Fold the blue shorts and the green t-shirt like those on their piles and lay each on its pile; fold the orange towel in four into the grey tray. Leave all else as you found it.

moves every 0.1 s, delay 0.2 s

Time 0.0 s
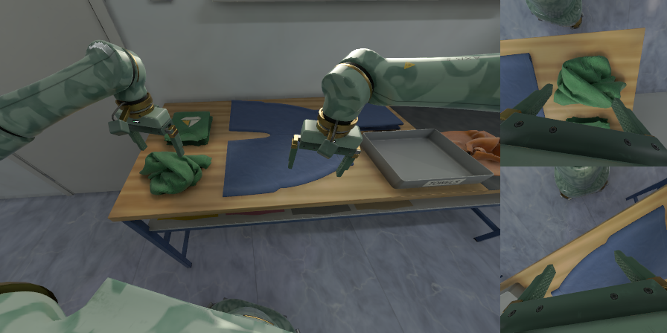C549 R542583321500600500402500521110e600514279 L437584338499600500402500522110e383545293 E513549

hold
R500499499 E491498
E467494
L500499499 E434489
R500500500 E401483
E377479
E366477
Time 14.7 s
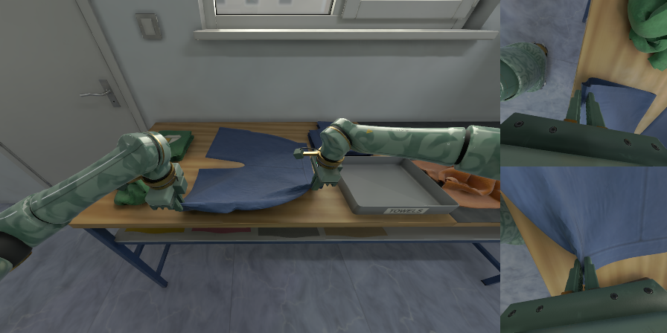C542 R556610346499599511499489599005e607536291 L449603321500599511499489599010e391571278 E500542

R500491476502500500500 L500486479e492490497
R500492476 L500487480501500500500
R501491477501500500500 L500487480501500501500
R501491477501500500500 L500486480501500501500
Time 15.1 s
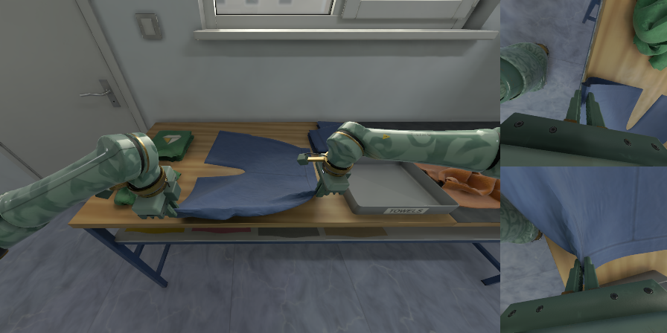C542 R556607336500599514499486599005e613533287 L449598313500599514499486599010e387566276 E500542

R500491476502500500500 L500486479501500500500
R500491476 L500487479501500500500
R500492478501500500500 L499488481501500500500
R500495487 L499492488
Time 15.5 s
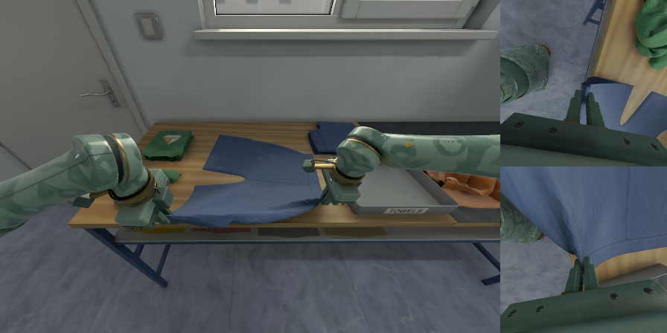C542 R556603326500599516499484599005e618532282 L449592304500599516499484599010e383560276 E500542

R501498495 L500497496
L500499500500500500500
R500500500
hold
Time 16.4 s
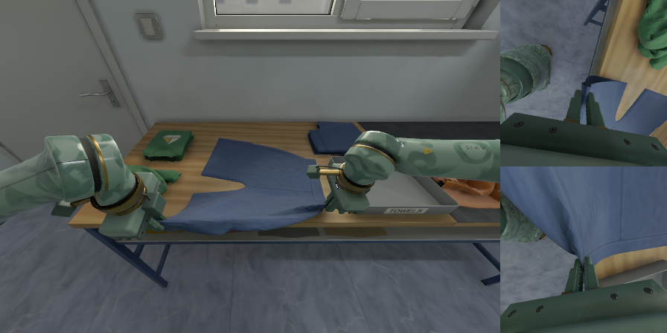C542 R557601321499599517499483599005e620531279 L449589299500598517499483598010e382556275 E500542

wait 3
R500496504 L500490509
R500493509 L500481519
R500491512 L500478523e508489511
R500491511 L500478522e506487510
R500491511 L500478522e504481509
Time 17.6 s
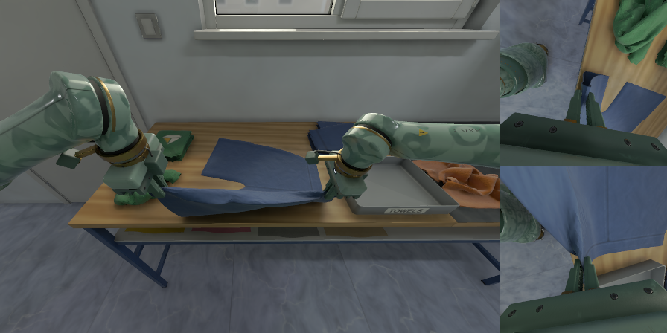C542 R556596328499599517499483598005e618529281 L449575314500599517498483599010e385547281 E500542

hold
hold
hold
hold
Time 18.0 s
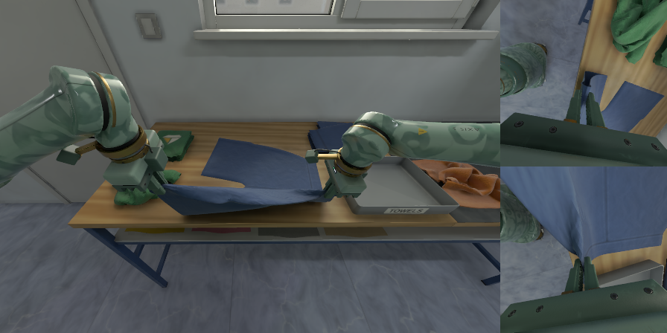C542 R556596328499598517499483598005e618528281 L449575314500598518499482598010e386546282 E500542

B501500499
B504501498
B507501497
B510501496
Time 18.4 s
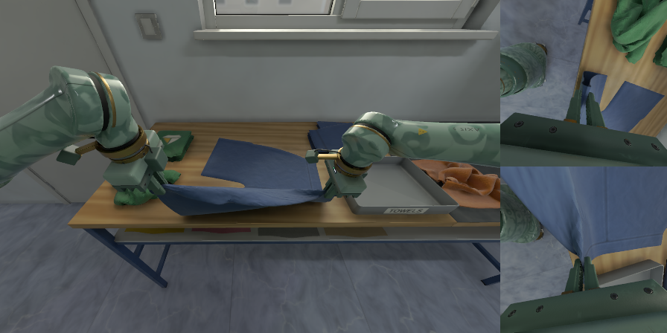C542 R556596328499598517499483598005e618528281 L449575314500598518499482598010e386546282 E500542

B513501495
B516502494
B518502493
B520502492
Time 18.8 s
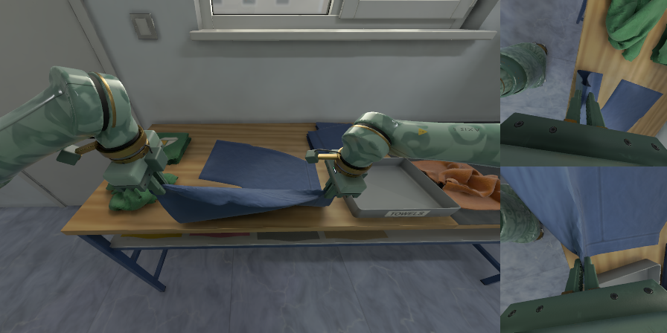C542 R556596328499598517499483598005e618528281 L449575314500598518499482598010e385546281 E500542

B522502491
B523503491
B525503490
B526503490
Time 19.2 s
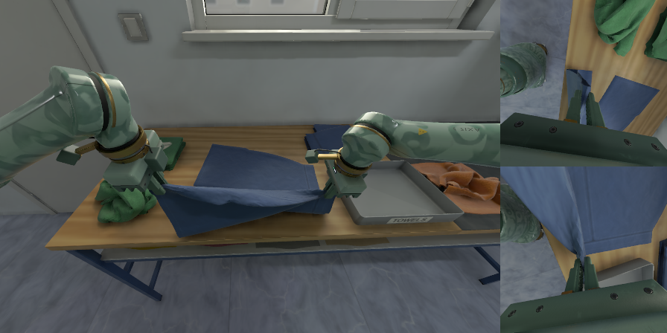C542 R556596328499598517499483598005e618528280 L449575314500598517498483598010e385546280 E500542

B526503489
B527503489
B527502489
B526502490
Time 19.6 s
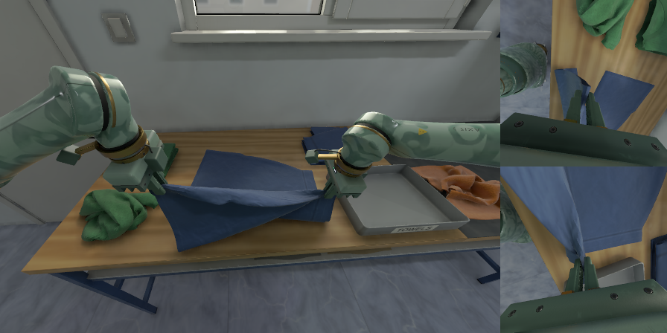C542 R556596328499598517499483598005e618528280 L449575314500598517499483598010e385546280 E500542

B525503490
B524503490
B523503491
B521502492
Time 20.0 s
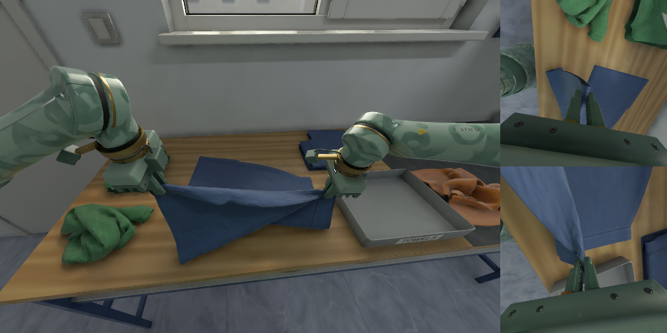C542 R556596328499598517499483598005e618528280 L449575314500598517498483598010e385546280 E500542

B519502492
B516502493
B514502494
B511501496
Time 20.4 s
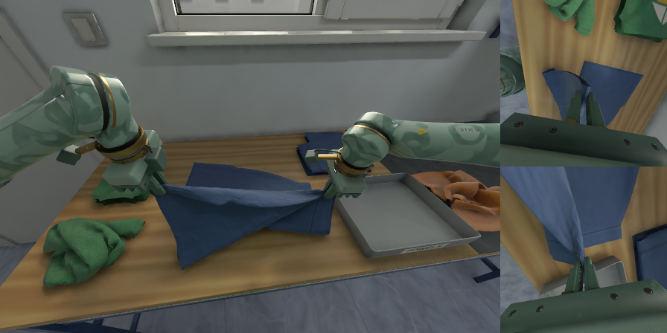C542 R556596328499598517499483598005e618528280 L449575314500598517499483598010e385546280 E500542

B508501497
B505500498
hold
hold
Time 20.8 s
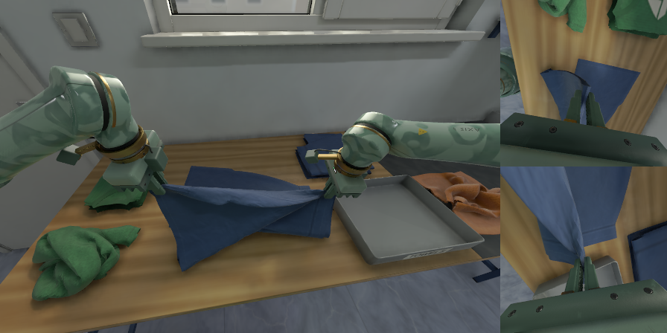C542 R556596328499598517499483598005e618528281 L449575314500598517499483598010e385546281 E500542

hold
hold
hold
hold
hold
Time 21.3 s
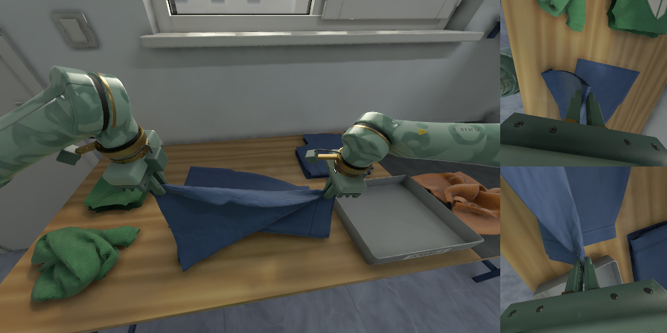C542 R556596328499598517499483598005e618528281 L449575314500598517499483598010e386546282 E500542

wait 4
R499500503499500500500 L499498513
R497501506497500500500 L497497527
R496503509496499500500 L496496533500500501500e508496508
R497503509496499500500 L496496533
R497502508496500500500 L497495533
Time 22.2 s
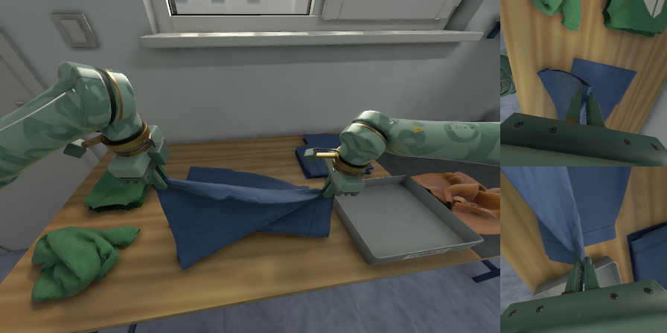C542 R556596329499599515499485599005e616529283 L449574320500599517499483599010e387547284 E500542

R497502507496500500500 L496496533
R497502508496499500500 L496496533501500501500
R497502508496499500500 L497498532
R497504508496500500500 L497505529500500501500
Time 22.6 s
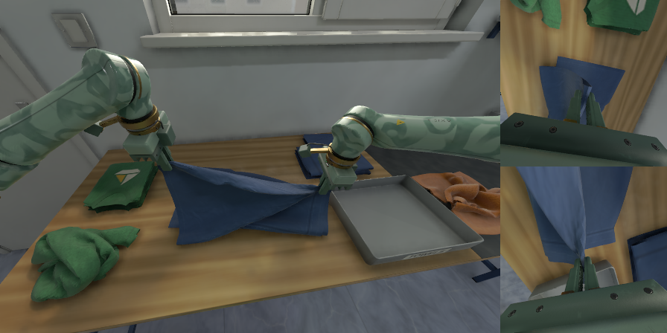C542 R554598333499600509498491600005e612529286 L447573334499599517499483599010e392546288 E500542

R497508508496500500500 L497513525
R497510508496500499500 L498517524500500500500
R498509508496500499500 L499518523e517520507
R498509508496500499500 L498518523500500500500
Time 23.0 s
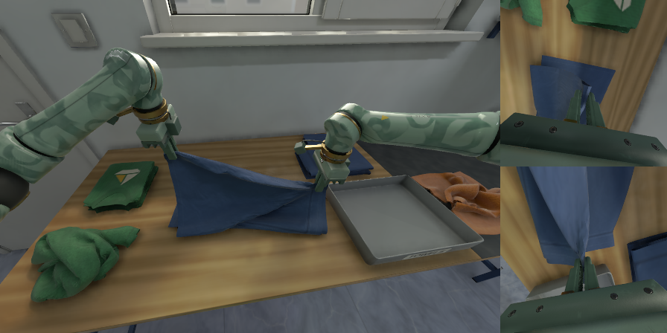C542 R553600337499600502497497600005e608530290 L446576346497599516499484599010e398548292 E500542

R498509508495500499500 L498519523500499500500
R497509508495500499500 L498519523500499500500
R497509509496500499500 L498519522500500500500
R498509507496500500500 L499521518499500500500
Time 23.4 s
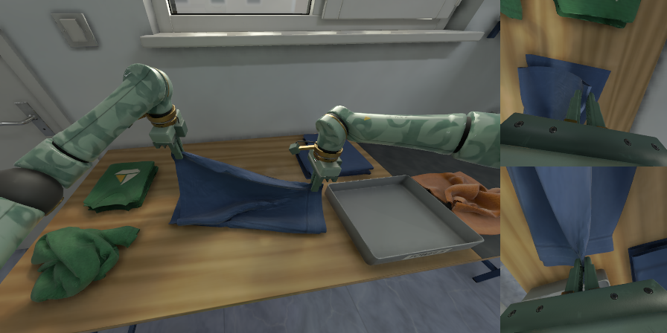C542 R552604340501600495497505600005e603532294 L445584356498599514499486599010e405556295 E500542

R499509504497500500500 L499524513
R499509503497500500500 L499526511500500500500
R498508503497500499500 L499525510500500499500
R498509503497500499500 L499525510499500499500
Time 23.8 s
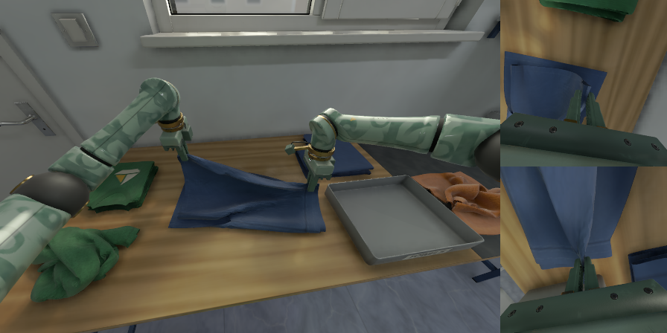C542 R551608343501599489497511599005e597534297 L444593364498599512499488599010e412561296 E500542

R499509503497500500500 L499525511499500500500e517511502
R499509503497500500500 L499526511499500500500
R499509504497500499500 L500526510
R498509504497500499500 L499525510500500500500
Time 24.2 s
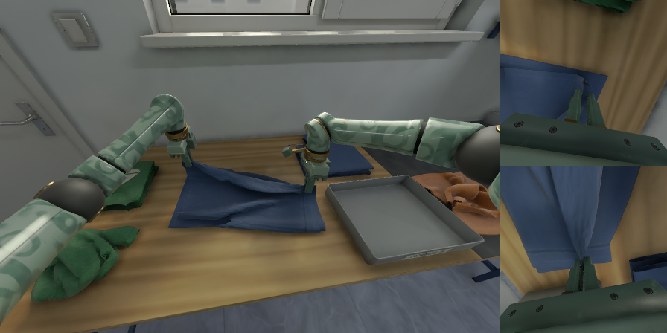C542 R550612345502599485497515599005e593537299 L444604369499599510499490599010e418565297 E500542

R499508503497500500500 L499523510499500500500
R499505501498500500500 L500514506
hold
hold
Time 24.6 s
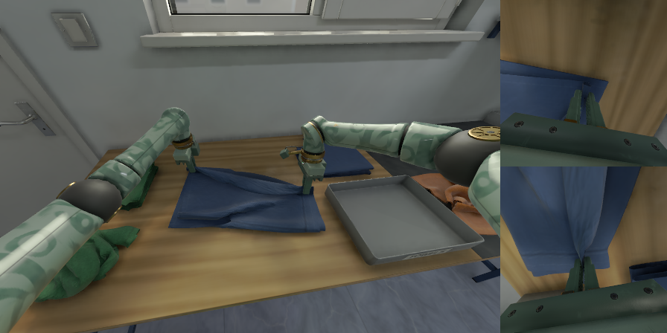C542 R550616347503598480497520598005e589540301 L444615373499600508499492600010e425566299 E500542

hold
hold
L500500500
hold
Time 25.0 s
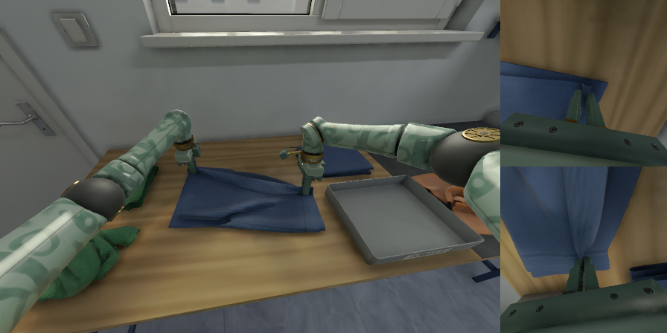C542 R550617347503598480497520598005e588540301 L443616374499600509499491600010e426566299 E500542

R501499499497500500500 L498499501501500500500
R501500498494500499500 L495499504502500500500
R500501497491500498500 L491500506503500501500
R500500497490500498510 L490501507504499501510
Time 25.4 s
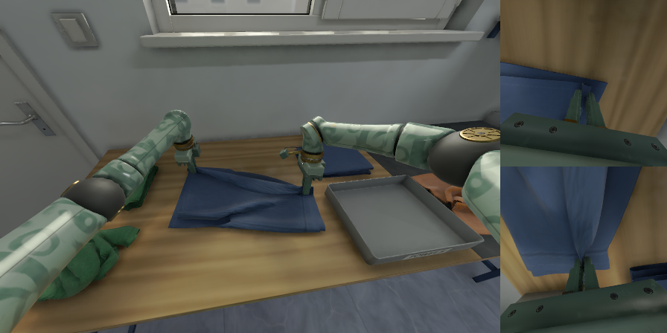C542 R550617347503597477497523597005e587540302 L443617374499600509499491600010e426566299 E500542

R500500500495500499507 L493501506504500501503
R500500504502500500510 L497499506504500500507
R500500506506500501500 L500498507504500500500
R500500507507500501513 L500498507505500501517
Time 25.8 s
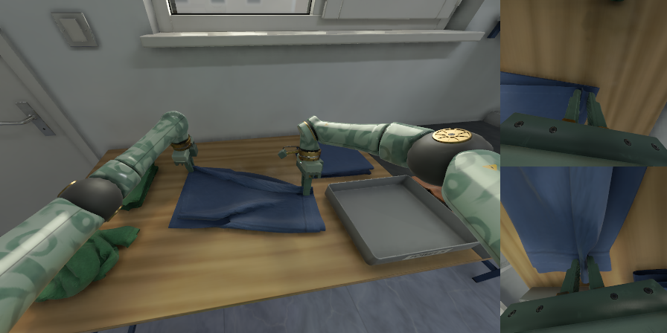C542 R550617346505595468498532595015e580542303 L440617377498599514499486599013e425566299 E500542

R499500508507500501500 L500498507505500501500
R499499508507500501512 L499498507504500501514
R499499508507500501500 L500498507504500500500
R500500508507500501500 L500498507504500500500
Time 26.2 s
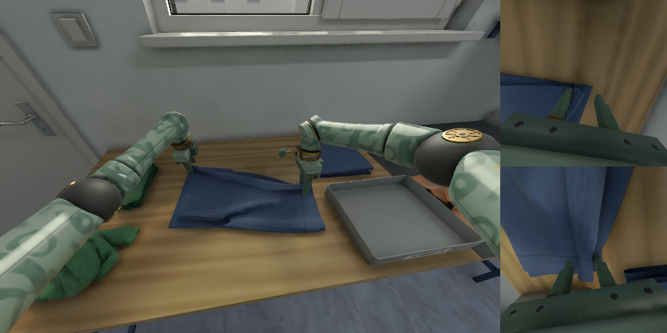C542 R550618350504597477498523597049e583541303 L440617380497598521499479598053e424566298 E500542

R500500506506500501500 L499499505503500501500
hold
L500499500501500500500
R499499499
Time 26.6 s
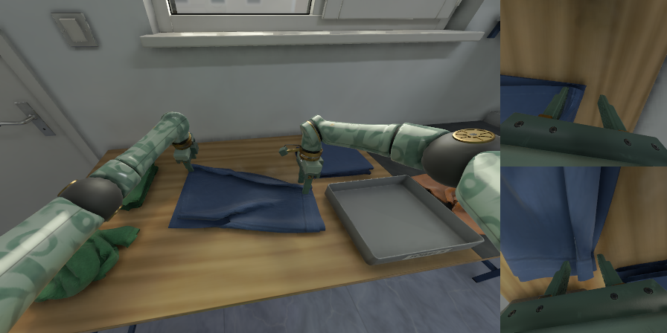C542 R550618353502599486497514599050e586541302 L439616383496597525500475597055e425565299 E500542

hold
hold
hold
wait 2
R499500506503500501500 L500494498
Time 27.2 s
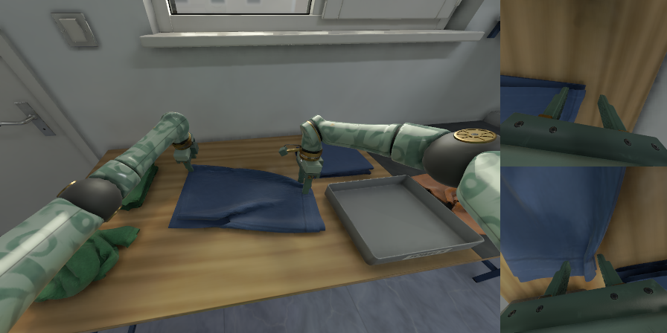C542 R549618353502599486497514599050e586541302 L439616383496597526500474597055e424566299 E500542

R498500514505500501500 L500489497500500500503
R497500517506500501500 L500487497
R496500517507500501500 L500488498
R497499516507500501500 L500488498
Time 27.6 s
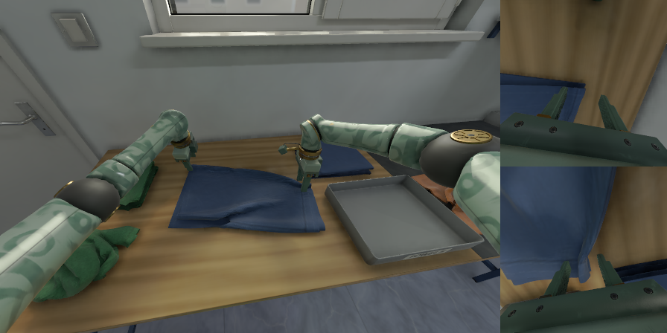C542 R549618357501600491497509600050e585542302 L439613383496597526500474597058e423566298 E500542

R497499516507500501500 L500487497
R497499517507500501500 L500487497
R497498516506500501505 L500487494499500500507
R498487507504500500500 L501488480497500500500
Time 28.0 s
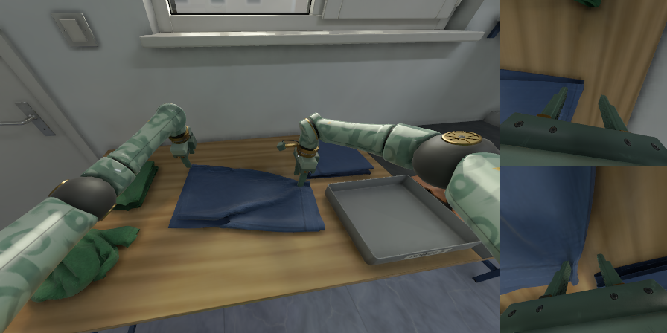C542 R547618364500600500497500600050e583543303 L439608382496597526500474597058e422564298 E500542

R497475497502500500509 L503488463496500499506
R497469491 L503488454495500499500
R498471488 L503489454494500499503
R501484476499500500500 L504496458493500500500
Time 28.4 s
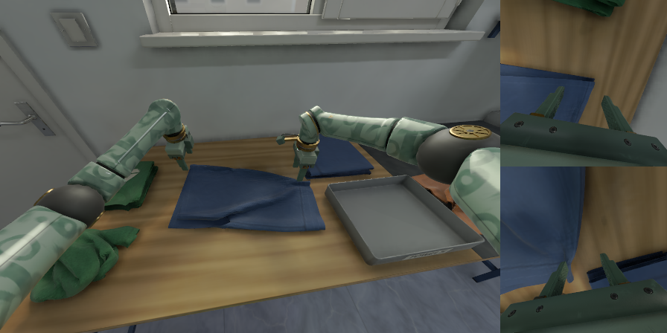C542 R546611366499600505497495600060e583540303 L440603371497597522499478597070e416567295 E500542

R503497463498500500504 L504503460493499500503
R504502455 L505506461494499499500
R503503453498499500500 L505506461494499499503
R503503453498499499500 L504506461494499499500
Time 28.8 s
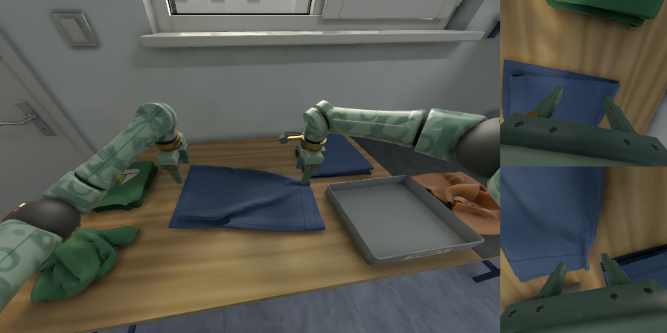C542 R546606355499600505497495600064e592534299 L442602354497599514498485599076e406570290 E500542

R503504454498500499504 L504506461494499499503
R504504454497500500500 L505506461494499499500
R504504454 L505506461495499499503
R503504454498499500500 L505506462495499499500
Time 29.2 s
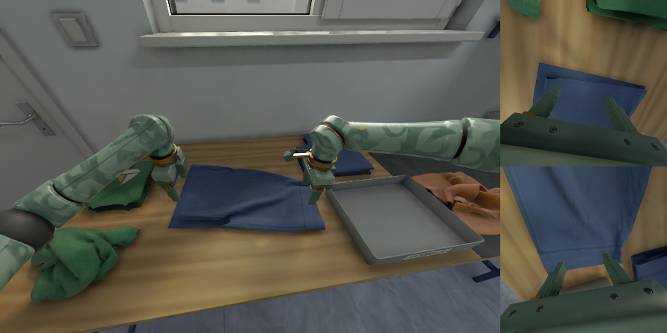C542 R548607335500600503496497600068e604533293 L444605338498600507497493600082e397570284 E500542

R503503457498499499500 L504506464494499499500
R502502473 L502504477
R501501490 L501501491
hold
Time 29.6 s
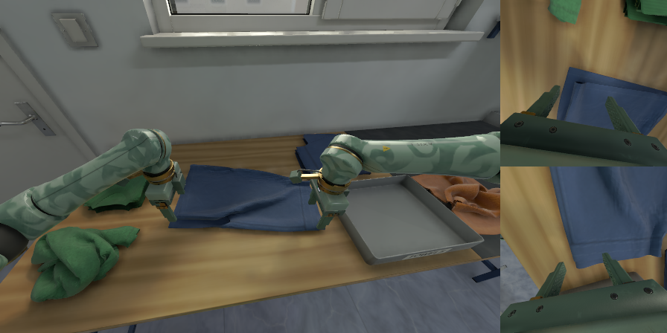C542 R549608317500600501495499600068e612533288 L446607323499600501495499600085e391569280 E500542

hold
R500504498501501501500 L504505498501500500495e504509498
R499509497502502501495 L508511497502500500490
R499512498503503500500 L510514496503500500500
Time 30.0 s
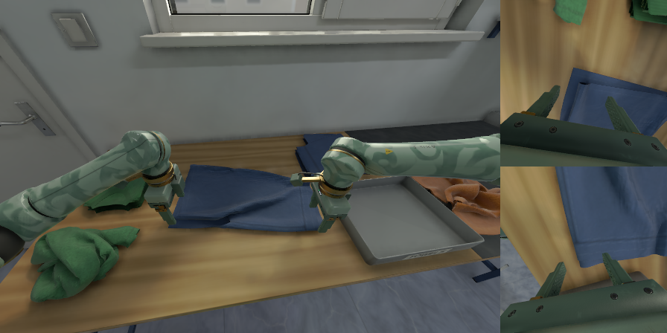C542 R549609316500600500495500600068e612533287 L446607322500600500495500600085e390568279 E500542

R499512498503502500495 L510514496503500500495
R499511497503502501500 L510513496503500500500
R500511497503502501500 L509513496503500501500
R500511499 L506512498
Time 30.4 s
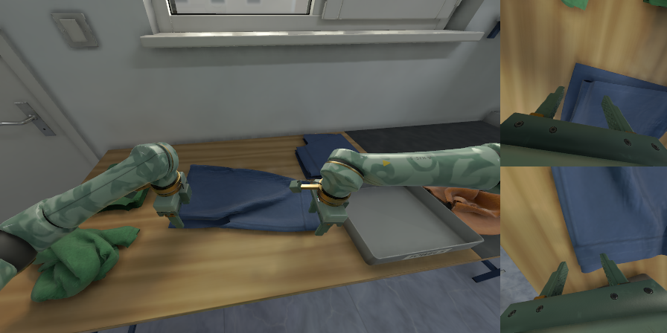C542 R549614316499600505499495600060e613536287 L450614321500600504495496600070e393574277 E500542

R500511500501501500500 L502512499501500500500
R500511500 L499511500
R500510499 L499510499
R500506499 L500506499
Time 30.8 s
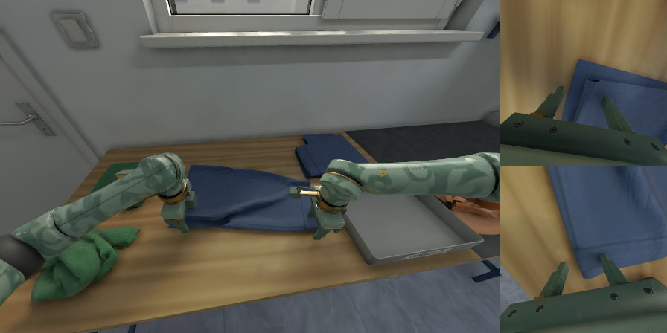C542 R549619315499600507501493600060e613539286 L452619320499600507495493600070e394578276 E500542

hold
hold
R500502500 L500501500
R500503500499500500491 L500502500500500500490
hold
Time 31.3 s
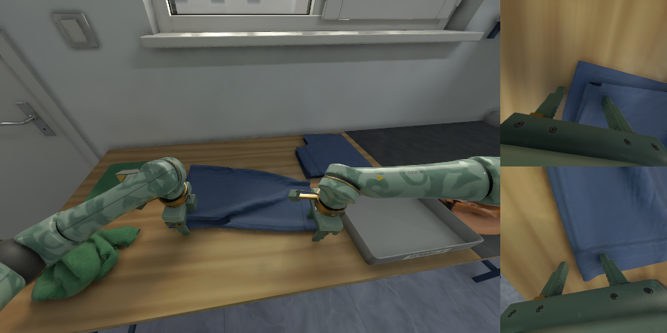C542 R549621315499600507501493600060e613541287 L452621320499600507495493600070e395580275 E500542

R500503499
L500502501
hold
R500503498499500500491 L500502501501500500489
hold
